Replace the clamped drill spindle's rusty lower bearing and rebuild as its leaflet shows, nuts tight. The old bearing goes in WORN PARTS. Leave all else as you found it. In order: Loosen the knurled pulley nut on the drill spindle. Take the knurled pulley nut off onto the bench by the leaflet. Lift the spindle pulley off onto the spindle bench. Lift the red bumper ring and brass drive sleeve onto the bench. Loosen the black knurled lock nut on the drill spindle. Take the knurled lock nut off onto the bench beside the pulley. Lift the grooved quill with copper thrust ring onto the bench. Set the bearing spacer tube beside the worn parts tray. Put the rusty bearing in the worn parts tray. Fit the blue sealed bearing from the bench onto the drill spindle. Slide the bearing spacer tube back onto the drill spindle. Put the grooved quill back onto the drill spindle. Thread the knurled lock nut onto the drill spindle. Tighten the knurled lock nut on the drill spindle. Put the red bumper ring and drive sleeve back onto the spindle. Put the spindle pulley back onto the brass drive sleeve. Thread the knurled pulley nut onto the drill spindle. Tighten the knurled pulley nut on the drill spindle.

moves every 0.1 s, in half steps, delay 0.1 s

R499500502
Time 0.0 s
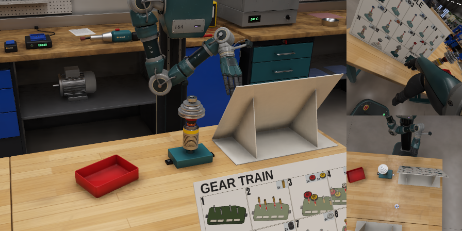C524 R564648643500600501524500403096t515488623i521606624m504606625r487607622l472604602e491647668

hold
R502498501
R505496498499498497500e502498487
R511494496498496495500e501498476
R512494494498496495500e501498470
R515490492499496493500e501496465
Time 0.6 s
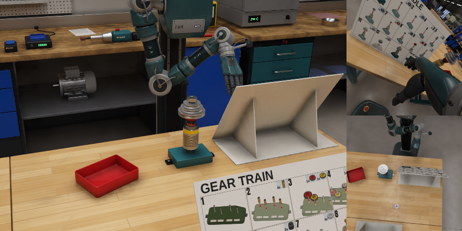C524 R565647643502600500525499403096t515488623i521606624m504606625r487607622l472604602e491647665

R518488491498494490500e501492456
R518486491498492490500e500490449
R519486489498492490500e501488443
R519484489500492491500e503482435
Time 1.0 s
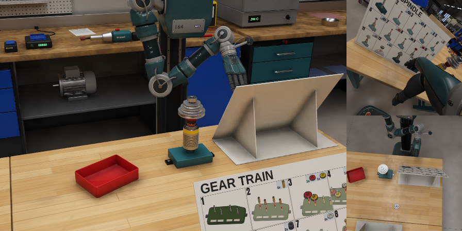C524 R569645641508600499529497404096t515488623i521606624m504606625r487607622l472604602e491646656

R519482489500490491500e502478428
R519480489500490491500e499472424
R514480489500490491500e501466420
R512480488502490492500e500458418
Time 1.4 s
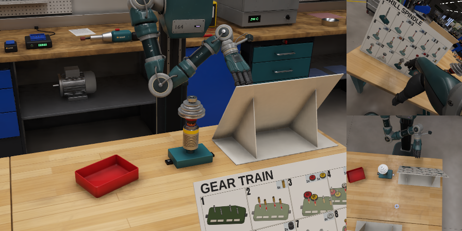C524 R573641638515599499535494407096t515488623i521606624m504606625r487607622l472604602e491641640

R508480488503490495500e499450415
R504478487503490499500e499442415
R498480486504492502500e498434417
R494480484504494502500e495426418
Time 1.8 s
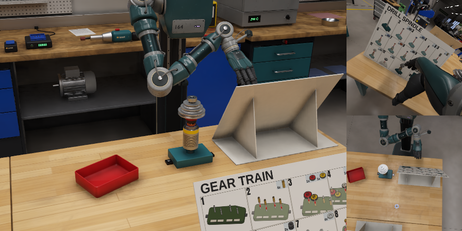C524 R575637635519598502542494410096t515488623i521606624m504606625r487607622l472604602e491630622

R489480481505498504500e495416420
R481480480505500507500e493408423
R476478477505502509500e489402430
R470474474504506511500e487396436
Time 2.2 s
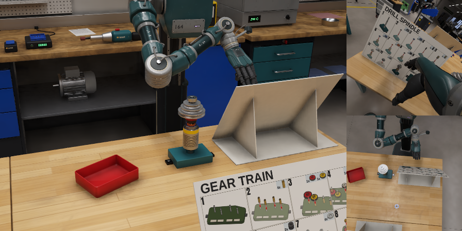C524 R572633630515599505544498410096t515488623i521606624m504606625r487607622l472604602e490612604

R465472472503510512500e487390445
R459470471505514513500e482386454
R456468472505518513500e482386464
R454464471503522512500e480382473
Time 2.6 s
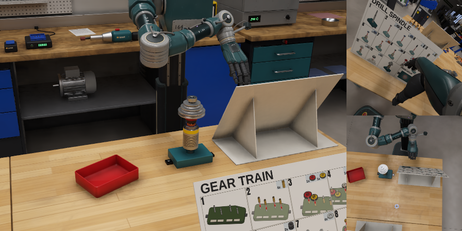C524 R564627624507599507537504407096t515488623i521606624m504606625r487607622l472604602e487588592

R451460472502526514500e482384482
R448456475500528513500
R447454476499530511500
R446454478500532509500e473362509
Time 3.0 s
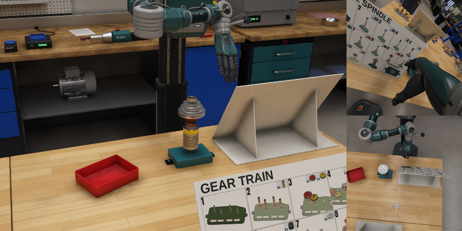C524 R553618617499600508518508402096t515488623i521606624m504606625r487607622l472604602e483566588

R445448480498532508500e471326519
R443440484495536506500e465364525
R447442490496534505500e465406525
R450446493496532503500e465418530
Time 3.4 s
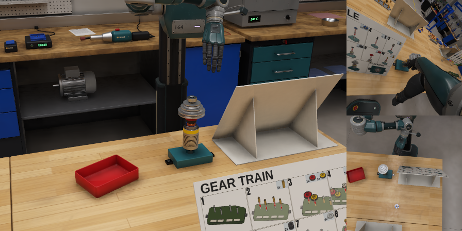C524 R540607612496600507493507400096t515488623i521606624m504606625r487607622l472604602e476540591

R455450496495532502500e469426532
R459454502495530502500e472436531
R462456506496528500500e471442533
R465460508496526498500e473448533
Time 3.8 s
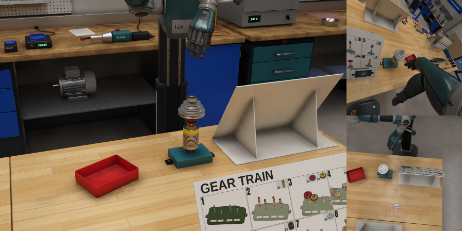C524 R529596611497600504469503405096t515488623i521606624m504606625r487607622l472604602e469523598

R470466508496524498500e475456532
R474470507498520499500e479464530
R480474510498518499500e481470524
R484478510496514498500e485476522
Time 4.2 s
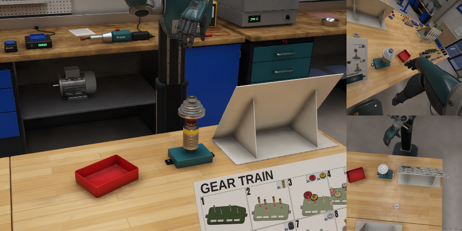C524 R522589612499600502452501412096t515488623i521606624m504606625r487607622l472604602e463513605

R488484507497512501500e488484516
R490488506497508501500e492490512
R496492505498504499500e493494505
Re496496503
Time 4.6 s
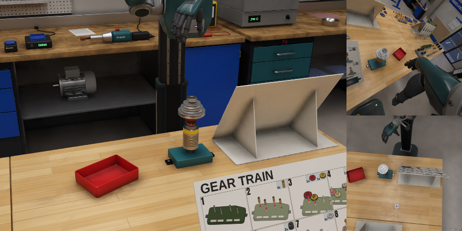C524 R519585613500600500444500417096t515488623i521606624m504606625r487607622l472604602e461509609

hold
hold
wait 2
R502500505
R504500506
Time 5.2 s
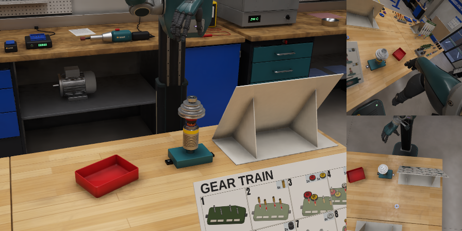C524 R518585613500600500443500418096t515488623i521606624m504606625r487607622l472604602e461508610

R504498506
hold
hold
hold
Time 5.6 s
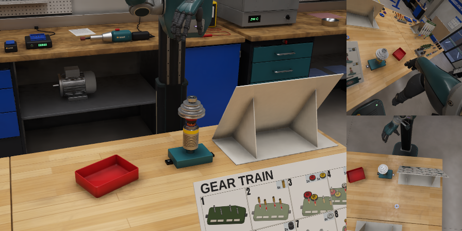C524 R519584614500600500443500418096t515488623i521606624m504606625r487607622l472604602e461508610

R501508503e499510497
R503522504e499524497
R503536504e501538498
R501548503e502544496
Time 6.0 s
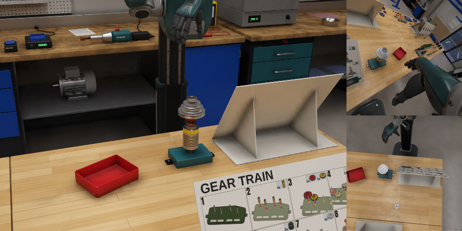C524 R519588614500600500443500418096t515488623i521606624m504606625r487607622l472604602e461510609

R501546503e501542498
R503540504e500540500
R503538504e498542499
R501538503e498542499
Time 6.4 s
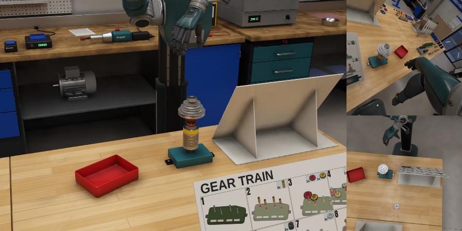C524 R519598614500600500443500418096t515488623i521606624m504606625r487607622l472604602e462519609

R501534503e496540500
R501522503e493532505
hold
hold
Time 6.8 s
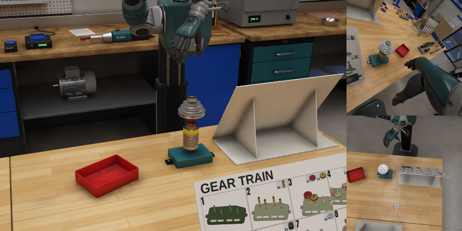C524 R518604614500600500443500418096t515488623i521606624m504606625r487607622l472604602e461527610

hold
hold
hold
hold
Ri501500500r500494501l500499501
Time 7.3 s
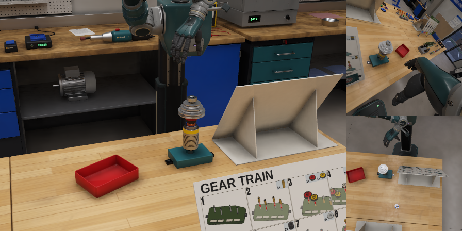C524 R519604614500600500443500418096t515488623i521606624m504606625r487607622l472604602e461527610

Ri502500500m501500500r500467498l502482507
Rm502500500r502438474l505451500
Ri502500500r502444453l507437474
Rr503468451l505456454
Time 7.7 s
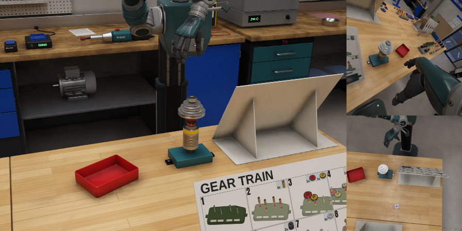C524 R519604614500600500443500418096t515488623i523606624m505606625r487557610l474569608e461527610

Rr502493471l503483458
Rr500499491
Rr500500498l501500497
R503502493500506500500t500505501i500492501m500495500r500500496l500501498e499498502
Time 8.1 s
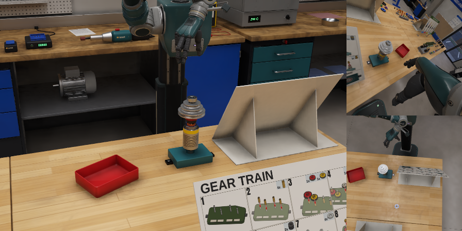C524 R519604614500600500443500418096t515488623i524605624m506606625r490540570l478538561e461527610

R503504475500516500500t500510501i500486501m500489500e505490509
R505506453500528500500t500511501i500486501m500488500e512480517
R507510430500540500500t500513500i500489500m500488500e520482514
R508512415500550500500t500512500i500489500m500488500e527502495
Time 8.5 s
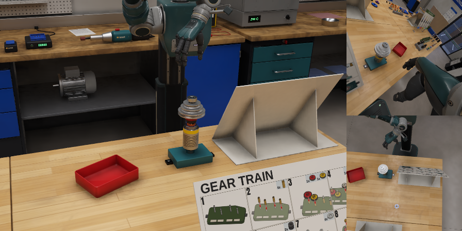C524 R519605606500600500431500428080t515498624i524591626m506595625r490540566l478539560e462525612

R509514409500556500500t500513500i500489500m500488500e530520479
R507514408500558500500t500513500i500489500m500488500
R507514408498558499500t500512500i500495500m501488500
R507516412497558501500t500503500i500495500m501495500
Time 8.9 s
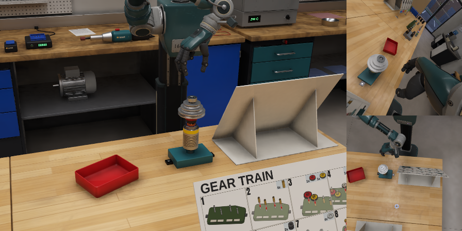C524 R521608585500600501407501463050t515514624i524578626m506580625r490540566l478540560e469528608

R507516417499556502500t500502500m500496500
R508514428500550500500t500499500i500498500m500499500
R506510447498538499500t500506499i500497499m500496499r500501499l501500499
R501506470498524499500t500503500i500499500m500499500r500501500l501500500
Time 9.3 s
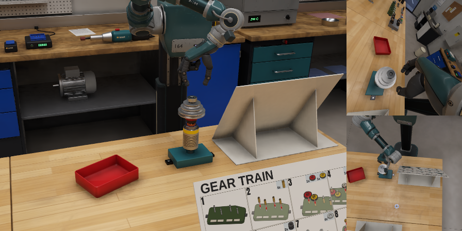C524 R522612567500600501400500502043t515517624i524575626m506575625r490540566l478539560e477537602

R503502490t500506499i500497499m500497499r500500499l501500499
Rt500499500i500501500m500501500r500500501l500499500
hold
Rt500498501
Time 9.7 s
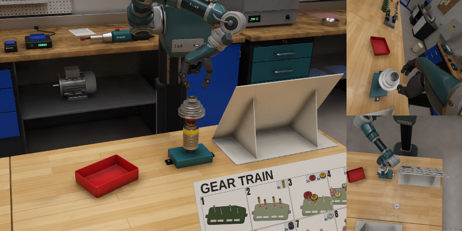C524 R522613564500600501400500509037t515521624i524573625m506573625r490540566l479539559e480540600

R496506498
R486520491497500501500
R481534489e493512492
R486542493e498516490
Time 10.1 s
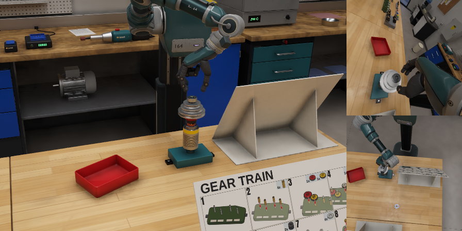C524 R520616563500600500400500509039t515520625i524574625m506574625r490540567l479539559e479541600

R496540500
R501530503
R501520503
R501518503
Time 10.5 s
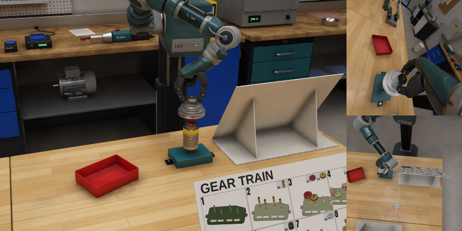C524 R518623562500600500400500509039t515520625i524574625m506574625r490540567l479539559e478544598

R501518503
hold
hold
R501508503
R501500503i500500501m500500501
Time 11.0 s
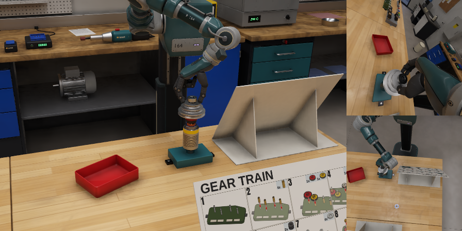C524 R518624562501600499400501509040t515520624i524574625m506574625r490540567l479539559e478545597

R504494502
R504490502
R503490504
hold
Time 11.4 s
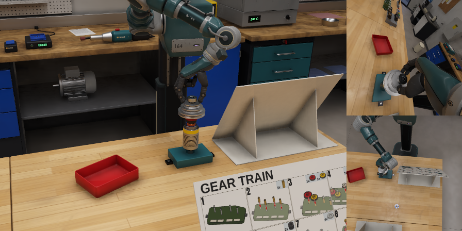C524 R519623561500600500400500509040t515520625i524574626m507575626r490540567l479539559e478545598

hold
hold
R502500501
R503500499t500503500i500495500m500496500
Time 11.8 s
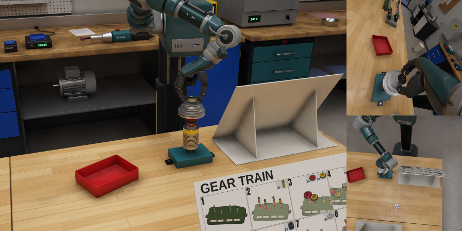C524 R519622562500600500400500509040t515520625i524574626m507574626r490540567l479539559e478544598

Rt500509500i500489500m500491500
Rt500513500i500488500m500487500
Rt500510498i499494498m500495498r500500499
R501498503t502522493i498489496m499492496r500500497l500501498
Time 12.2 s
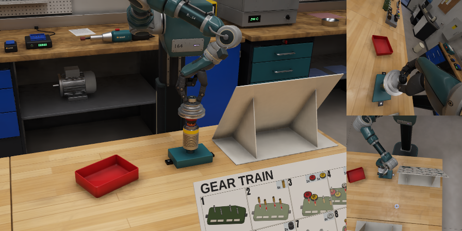C524 R519622561500600500400500509026t515525625i524566627m507566626r490540566l479539559e479544598

Rt504535485i497483493m499486492l501500497
R501498503500498500500t504537484i498481493m499485493r500500497l501501497
R500496504500488500500t504534486r500500497l501501497
R500496504500478500500t502526491i498484495m500489496r500500497
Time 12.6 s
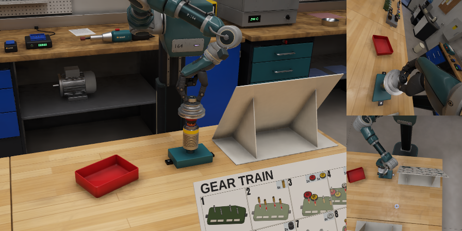C524 R519622561500600500400500507023t516528624i524567625m506566624r490540563l479539556e479544598

R500496504500474500500t502529489i497482494m500487495r500500497l500500498
R500496504500472500500t501533486i496481493m500486494r500500497l500500498e495488506
R500498504499470502500t501537484i496479493m500485494l500500498
R500498504499468502500t499537484r500501497l500501498
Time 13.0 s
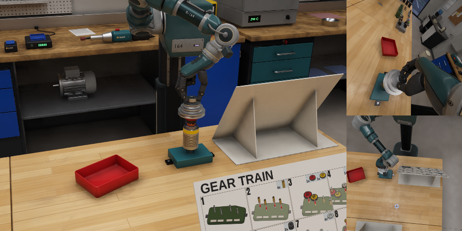C524 R519622561500600500401500487023t520527624i524566625m506564624r490540560l479540554e477542599

R500496504500466500500l500501498e477502498
R499498502500464500500t497536484i498478492m500487494e468510493
R500498500500460500500t496536484i498477492r499501499l500501499
R501496498497454501500
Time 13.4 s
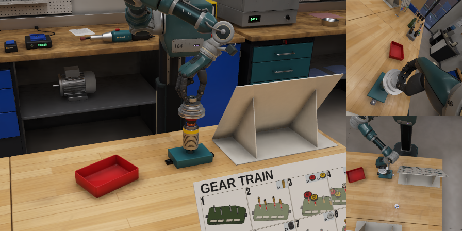C524 R519622562500600500407500462022t521528624i524567626m506562624r490541557l479541551e472542599

R503496499497450501500
R503496499500452500500t494536484m500489495r500501499
R503496499500470500500
Rt499533486i496480493r500501499
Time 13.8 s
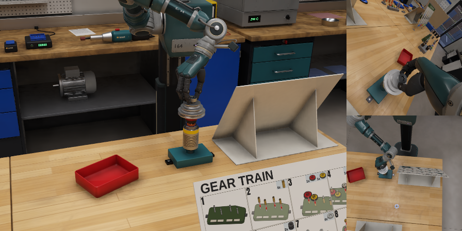C524 R519622561500600500425500434023t514528624i525566626m506565625r490542556l478542551e465541599

Rt503534486m500485494
Rt506535485i496480493m500483493
Rt504523492i497487496m500488495
R500498504t501509498i499495499m499496499
R500498504500492500500t499500500i499500500m499500500
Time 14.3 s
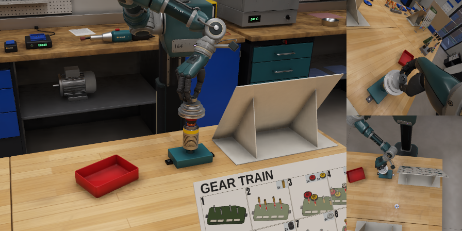C524 R519622561500600500426500432023t510528624i525566626m507566625r490543556l478542551e464541600

R501498503500454500500t500501500
R501498503500414500500i500499500e428498512
R501498503500394500500t505505500i499496499r500498510l501497509
R501498503499390502500t505511498i498493498m500496498r500498509l501497507e397520519
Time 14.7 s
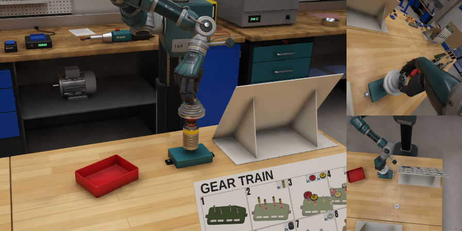C524 R518622561500600500462500407026t510526624i525567626m506567626r490543556l478542551e456540601

R504500502499390502500t504517496i497490497m500493497r500499504l500499504
R504500502500392500500t501520494i498488497m500492497r500500497l500500498e407536522
R503500504500404500500r500500497
R503500504500418500500t501519495r500500497l501501498
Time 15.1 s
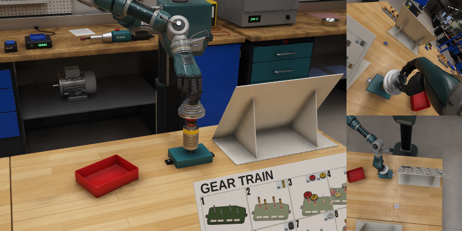C524 R518622561499600500541500409024t513527624i524567626m506565625r490541561l479539556e435545606

R503500504500424500500t500518495r500501497l501501498
R503500504500426500500l501501498e462562495
R503500504500428500500e469586485
R502500505500428500500t503517495i498489497r500501498l500500498e480592481
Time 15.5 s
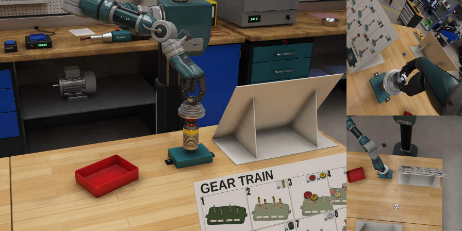C524 R519622561499600500584500446024t511528624i525566626m506566625r490541559l479540553e425555607

R500500504500422500500t503516496i498490497m500493498r500501498e499594475
R500500504502416501500l500501498
R500502504502408501500t502515496m500493498r499501498l500501499
R502502505499398502500
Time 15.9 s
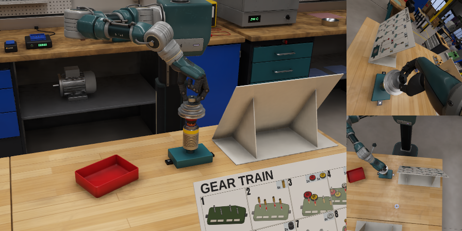C524 R519622561500600500600500503024t511528624i525567626m506566625r490542557l479541551e425573601

R500502504499392502500
R500502504499390502500
R500502504501388503500t504517496l500501500e604504464
R500502504500388504500
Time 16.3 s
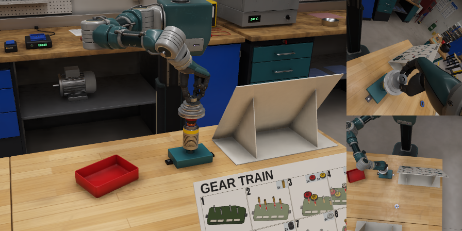C524 R519622561501600500567499574024t509527624i524566626m506566625r489543556l478541551e440579593

R500500504498390504500e604490479
R499502506498390504500e594466490
R500500504497390505500e590432502
R500500504496390505500t504518495i499493498m500495498e583410512
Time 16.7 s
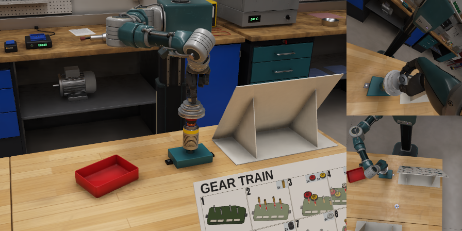C524 R519622561502600501490499600024t510526625i524565625m506565625r489543556l478542551e461575588

R500500504498414504500t502509498i499497499m500498499e560434514
R499500502498454504500t499500500i499500500m500501500
R499500502496482503500t498500500i500501500
Rt498499500i500501500m500502500
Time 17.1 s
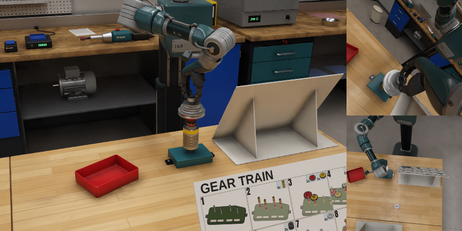C524 R519622561501600501443500582026t511524625i524566625m506565625r489543556l478542551e473562590

Rt499499499i500502500m500503500
R502500501499500502500t499498499i500503500m500504500
Rt502493499i500508500m500509500r500499504l501498502
Rt503493500i500509500m500509501l500499503
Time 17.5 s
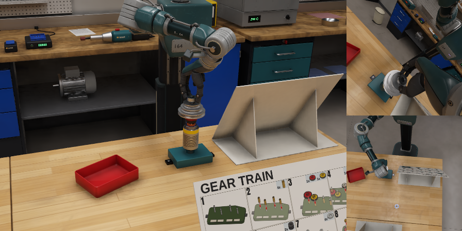C524 R519622561500600500442500581032t510522624i524568625m506569625r489543556l478542551e473562590

Rt504495500r500498507l501498505
Rt503499500m500503500l500499503
R501498503500524500500r500500504e497498501
R503498504498568499500r500500502l501499503
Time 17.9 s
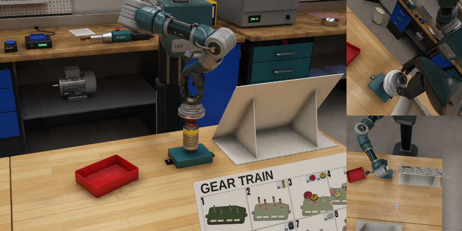C524 R519622561500600500443500582045t514516624i524576626m506577625r490541563l478540556e473562590

R501498503498600499500r500500502e454508498
R498500504501610498500
R498498504501612498500r500500502l500500502e420502505
R500500504501612498500t501500500e402518510
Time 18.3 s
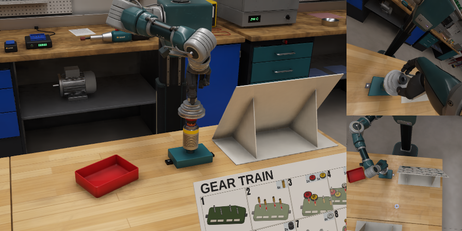C524 R519622561500600500513500599045t514516624i524577626m506577625r490541565l479539558e464563590

R501498503501610498500
R501498503499610497500
R501496503498612499500
R503498504499612497500e413474547
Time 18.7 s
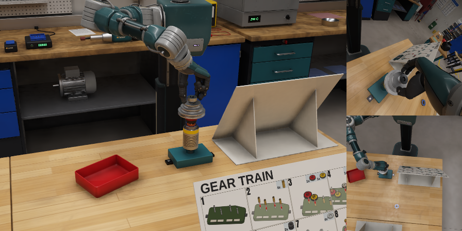C524 R519622561499600500582501557045t515516624i524577626m506577625r490541566l478539560e442564595

R503498504497606496500
R503496504499596497500e459446543
R503496504499586497500
R503498504498570499500e508422535
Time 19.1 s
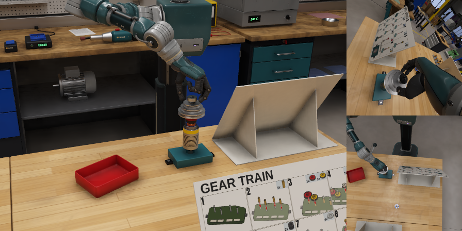C524 R519622561499600501599501484045t515516624i524577626m506577625r490541566l478539560e429555604

R503500504498556499500
R503498504498550499500
R503498504500548500500e546430525
R500498504500548500500e536454517
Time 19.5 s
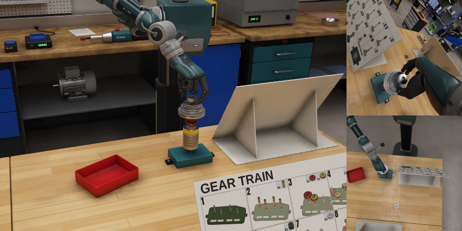C524 R519622561500600500583500444045t515516624i524577626m506577625r490541566l478539560e434538611

R500500504500550500500e525476508
R501500503500552500500e518492500
R504498502498554499500e512506490
R504498502498562499500e508520479
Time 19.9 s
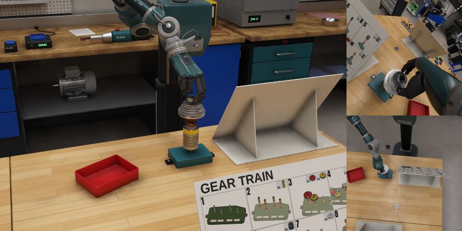C524 R518622561500600500556501417045t515516624i524577626m506577625r490541566l478539560e440531613

R504498502500582500500e518534462
R504500502501602498500e534550448
R504500502499610497500e560540449
R501500503500610500500
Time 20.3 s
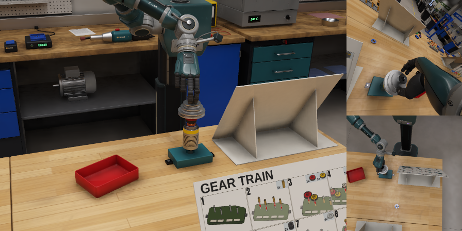C524 R519622561501600500494500400045t515516624i524577626m506577625r490541566l478539560e445538606

R502500505502610501500
R504500506502610501500e597506483
R502500505502612501500
R500500504501612498500t500504500i500496500m500497500e576522486
